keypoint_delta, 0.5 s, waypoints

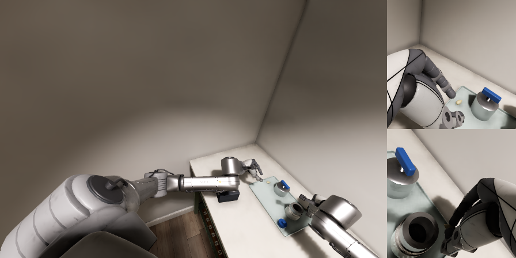R 544 678 267, -3 100 -2, 74 4 67, 0, tips 19 45 122, 18 66 124, 7 47 75, -11 45 67. L 355 605 410, 68 68 -29, -39 0 -92, 13, tips 15 -30 134, 16 -71 135, 7 -47 81, -11 -43 71. Base. Camera 751, 0 59 81, 100 0 0

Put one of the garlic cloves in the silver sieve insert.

R468487533504495464488501484t500503499i500498499m500500501r500499501 L500500500498500496502500505t499501500i500500500m500500500r500500500 B500500500
